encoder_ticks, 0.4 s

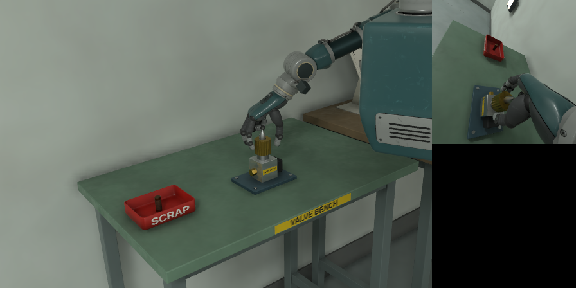R joints 97 76 -119 119 76 -34 8, 461 -226 114, -1 0 -100, 78 63 -1, 54, tips 15 13 124, 23 81 125, 6 81 125, -10 40 66, -21 39 59. Torso joints 770. Base. Camera -107 854 604, 52 -77 -37, -84 -54 -6
3156,2915,695,3397,2910,1661,2139,54,15,13,124,23,81,125,6,81,125,-10,40,66,-21,39,59,770,0,0,2048

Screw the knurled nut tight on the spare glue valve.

3105,2876,774,3266,3356,1548,1459,54,15,12,124,23,81,125,6,81,125,-10,40,66,-22,40,59,767,0,0,2048
